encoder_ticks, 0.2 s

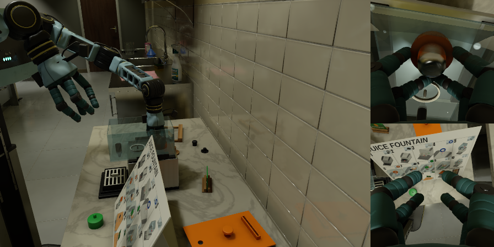R joints 91 78 -82 128 -103 75 -49, 475 -271 1208, 46 8 -89, 17 -98 0, 25, tips 19 -21 131, 19 20 131, -19 21 131, -19 -21 131. L joints 59 20 -77 62 -116 78 -22, 541 126 933, 0 0 -100, 44 -90 0, 50, tips 20 32 131, 19 -34 131, -19 -4 123, -19 8 125. Torso joints 873. Base. Camera 787 -862 1423, -12 92 -38, 99 12 -1
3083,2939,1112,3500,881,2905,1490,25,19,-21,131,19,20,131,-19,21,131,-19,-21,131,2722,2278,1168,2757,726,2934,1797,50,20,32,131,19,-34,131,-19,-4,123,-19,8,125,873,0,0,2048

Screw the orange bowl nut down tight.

3083,2937,1112,3500,881,2906,1491,25,19,-21,131,19,21,131,-19,21,131,-19,-22,131,2723,2287,1160,2770,728,2927,1739,35,19,11,126,20,-2,122,-19,-8,125,-19,5,124,873,0,0,2048
